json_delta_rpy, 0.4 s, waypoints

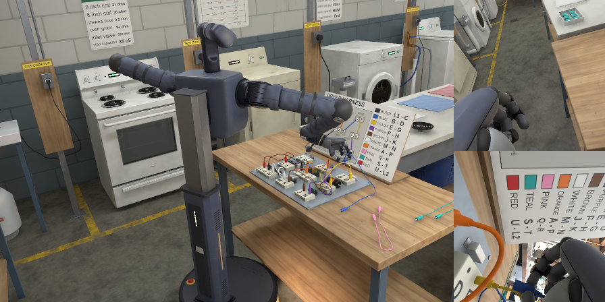R 327 -505 98, -48 -72 -50, 82 -57 4, 1, tips 18 35 106, 19 56 108, 6 45 62, -10 44 55, -22 43 50. L 320 432 271, -6 -34 -94, -99 17 0, 14, tips 17 -27 106, 17 -67 108, 6 -44 74, -10 -40 66, -22 -39 60. Base. Camera -1265 -1106 865, 72 58 -38, 60 -80 -8

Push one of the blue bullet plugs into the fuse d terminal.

{"right": {"position": {"x": 0.9, "y": 0.4, "z": -28.2}, "rotation": {"roll": -2.0, "pitch": 1.5, "yaw": 0.0}, "grip": 0.00, "thumb": {"thumb_x": 1.6, "thumb_y": 9.4, "thumb_z": -5.1}, "index": {"index_x": 2.0, "index_y": -9.0, "index_z": -5.0}, "middle": {"middle_x": 0.0, "middle_y": 0.0, "middle_z": -0.1}, "ring": {"ring_x": -0.3, "ring_y": -0.5, "ring_z": 0.5}, "little": {"little_x": 0.3, "little_y": 0.0, "little_z": -0.1}}, "left": {"position": {"x": 0.2, "y": -0.2, "z": 0.1}, "grip": 0.15, "thumb": {"thumb_x": -0.4, "thumb_y": -0.5, "thumb_z": 0.2}, "index": {"index_x": -0.3, "index_y": 0.1, "index_z": 0.0}, "middle": {"middle_x": 0.0, "middle_y": -0.1, "middle_z": 0.2}, "ring": {"ring_x": -0.1, "ring_y": -0.1, "ring_z": -0.4}, "little": {"little_x": 1.0, "little_y": -0.3, "little_z": 0.3}}, "base": {"forward": 0.1, "left": 0.0, "turn_left": 0.0}}
